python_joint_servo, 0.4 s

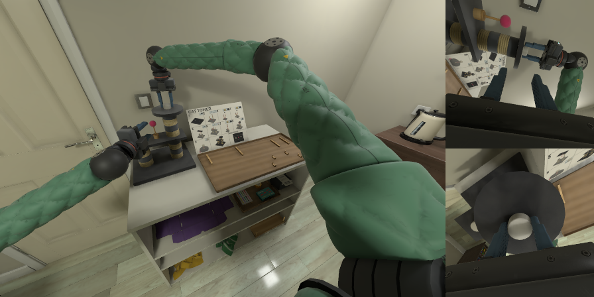R joints 113 18 -110 65 -65 87 55, 964 -53 1215, 0 0 -100, -21 -98 0, 38. L joints 58 44 -60 132 0 -56 -24, 754 52 1188, 90 -43 0, 0 0 100, 44. Torso joints 691. Base. Head -22 34. Camera 148 -30 1467, 76 -31 -57, -38 -93 1
right.servo_j([1.974, 0.306, -1.928, 1.134, -1.137, 1.524, 0.963])
right.gripper.move(0.038)
left.servo_j([1.011, 0.773, -1.044, 2.295, 0.005, -0.971, -0.412])
left.gripper.move(0.044)
torso.move(0.691)
base.move(0.000, 0.000, 0.000)
head.move(-0.388, 0.595)

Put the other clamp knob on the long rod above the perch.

right.servo_j([2.019, 0.286, -2.023, 1.133, -1.057, 1.487, 1.830])
right.gripper.move(0.029)
left.servo_j([1.012, 0.774, -1.044, 2.296, 0.007, -0.971, -0.412])
head.move(-0.386, 0.595)
